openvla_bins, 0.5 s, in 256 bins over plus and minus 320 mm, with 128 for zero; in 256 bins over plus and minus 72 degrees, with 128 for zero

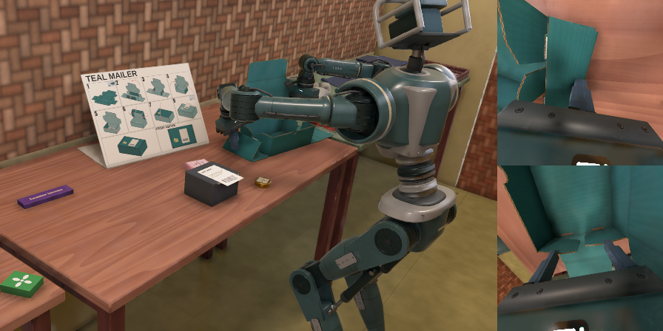R 202 -191 2023, -10 92 37, -73 -32 60, 86. L -49 -71 1833, 9 82 57, -71 46 -54, 0. Base. Camera 723, 10 -91 -41

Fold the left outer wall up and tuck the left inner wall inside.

128 128 128 128 128 128 203 128 133 131 119 123 136 0 128 128 128
